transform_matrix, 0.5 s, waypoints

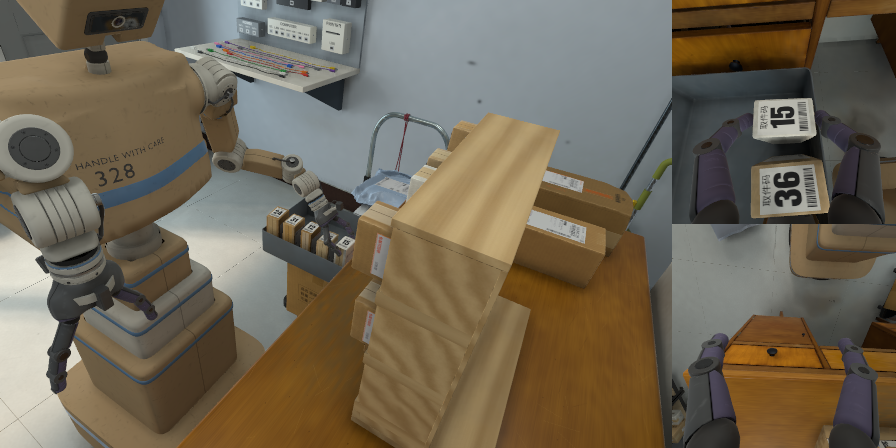R 349 -279 406, 0 0 -100, 0 100 0, 126, tips 0 -74 146, 0 74 147. L 365 472 112, 70 -2 -71, -4 -100 -1, 69, tips 0 43 146, 0 -42 146. Base. Camera 786 -456 915, -36 73 -58, 86 50 8
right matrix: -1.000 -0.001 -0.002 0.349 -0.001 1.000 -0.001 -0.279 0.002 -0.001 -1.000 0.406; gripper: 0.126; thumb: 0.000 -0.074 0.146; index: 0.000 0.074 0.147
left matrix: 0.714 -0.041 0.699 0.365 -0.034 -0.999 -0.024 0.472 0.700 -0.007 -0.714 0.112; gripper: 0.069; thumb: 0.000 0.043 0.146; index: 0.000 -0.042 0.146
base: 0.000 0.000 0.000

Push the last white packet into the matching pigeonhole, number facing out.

right matrix: -1.000 -0.001 -0.001 0.349 -0.001 1.000 0.000 -0.279 0.001 0.000 -1.000 0.406
left matrix: 0.714 -0.038 0.699 0.365 -0.033 -0.999 -0.021 0.472 0.699 -0.009 -0.715 0.114; gripper: 0.044; thumb: 0.000 0.011 0.138; index: 0.000 0.003 0.132
